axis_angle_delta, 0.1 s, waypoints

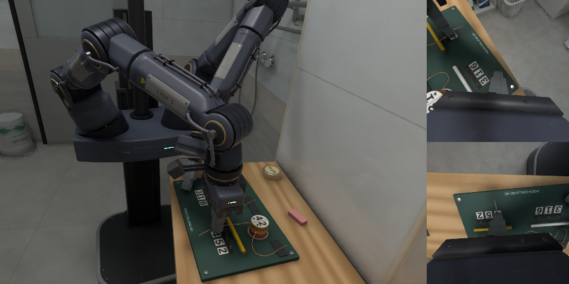R 600 64 34, 0 0 -100, -100 7 0, 0. L 440 46 26, 44 -43 -78, -70 -71 0, 0. Camera 974 -121 438, -82 35 -45, 36 93 7

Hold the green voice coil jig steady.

right position: 0.0 -0.2 0.0; rotation: -0.45 0.09 -0.89 0.9; gripper: 0.0
left position: 0.0 0.0 -0.5; rotation: 0.25 0.90 0.37 0.4
